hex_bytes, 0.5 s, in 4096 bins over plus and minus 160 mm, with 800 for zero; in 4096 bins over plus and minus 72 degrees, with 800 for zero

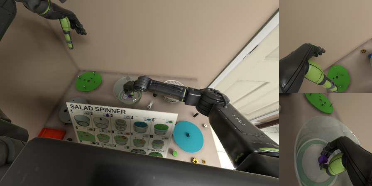R -67 588 381, -1 100 0, -68 0 73, 19, tips 15 28 124, 24 62 126, 6 61 125, -10 43 56, -22 42 51. L -276 245 454, 0 100 1, -15 1 -99, 96, tips 15 12 123, 21 -106 124, 4 -106 125, -13 -107 122, -28 -104 102. Base. Head 9 56. Camera 610, 0 83 56, 100 0 0

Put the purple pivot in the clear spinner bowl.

800800800800800800A2A8097978097FD8918087FF89D8098037E384D7FA7EB83C800800800800800800000800800800800800800800800800800800800800800800800800800800800
